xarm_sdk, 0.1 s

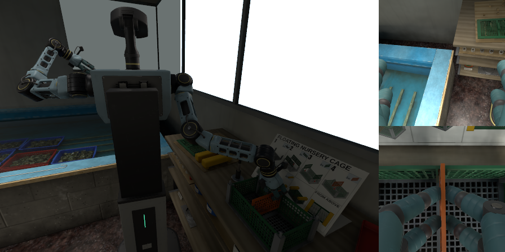R -341 -552 123, 1 -43 -90, -99 -12 5, 0, tips 18 -6 131, 19 8 131, -19 8 130, -19 -7 130. L 491 276 589, 37 -71 -60, -93 -33 -17, 112, tips 19 66 131, 19 -66 131, -19 -66 131, -19 66 131. Base. Camera -813 -35 641, 91 -25 -34, -26 -97 2
right.set_servo_cartesian([-340.8, -552.0, 122.8, 177.1, -25.4, -81.8])
right.set_gripper_position(0)
right.move_thumb(18.2, -6.2, 130.6)
right.move_index(18.6, 8.4, 130.7)
right.move_middle(-18.6, 8.3, 129.8)
right.move_ring(-18.6, -6.9, 130.1)
left.set_servo_cartesian([491.1, 275.7, 588.9, -164.0, -51.3, -82.8])
left.set_gripper_position(850)
left.move_thumb(18.6, 66.1, 131.0)
left.move_index(18.6, -66.1, 131.0)
left.move_middle(-18.6, -66.2, 131.0)
left.move_ring(-18.6, 66.1, 131.0)
base.move(0.0, 0.0, 0.0)

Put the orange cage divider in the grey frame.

right.set_servo_cartesian([-340.1, -552.1, 97.9, 176.9, -25.3, -81.7])
right.set_gripper_position(2)
right.move_thumb(18.2, 4.0, 125.6)
right.move_index(18.6, -8.8, 122.5)
right.move_middle(-18.6, -4.3, 123.2)
right.move_ring(-18.6, 6.2, 123.1)
left.set_servo_cartesian([491.1, 275.7, 588.9, -164.0, -51.2, -82.8])
